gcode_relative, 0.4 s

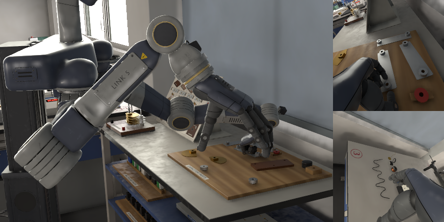R 401 -491 359, 0 0 -100, 97 -26 0, 96, tips 15 -12 123, 21 106 124, 4 106 125, -13 107 122, -28 104 102. L 619 434 11, 24 20 -95, 62 -78 -1, 17, tips 17 -24 106, 17 -70 108, 6 -43 74, -10 -40 66, -21 -40 60. Base. Camera 281 -1379 651, 0 97 -24, 100 -1 -5

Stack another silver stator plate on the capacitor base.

T2 G91 G1 X-0.4 Y1.6 Z-0.7 A0.0 B0.0 C0.0 S17.1
